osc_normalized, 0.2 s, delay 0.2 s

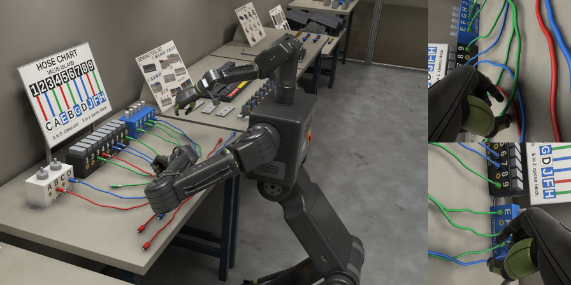R 525 -302 983, 36 -36 -86, 71 70 0, 14, tips 15 27 124, 15 67 125, 7 43 74, -10 40 66, -22 39 59. L 446 93 867, 52 22 -83, -50 86 -8, 11, tips 15 -28 124, 15 -65 125, 7 -43 74, -10 -40 65, -21 -39 59. Base. Camera -299 1544 1804, 31 -85 -43, -93 -36 5

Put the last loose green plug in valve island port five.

[0.000, 0.000, 0.000, 0.000, 0.000, 0.000, 0.72, 0.000, 0.000, 0.000, 0.000, 0.000, 0.000, 0.000, 0.000, 0.000, 0.000, 0.000, 0.000, 0.000, 0.000, 0.000, 0.007, 0.002, 0.061, 0.004, -0.005, 0.001, 0.80, 0.000, 0.000, 0.000, 0.000, 0.000, 0.000, 0.000, 0.000, 0.000, 0.000, 0.000, 0.000, 0.000, 0.000, 0.000, 0.000, 0.000, 0.000]
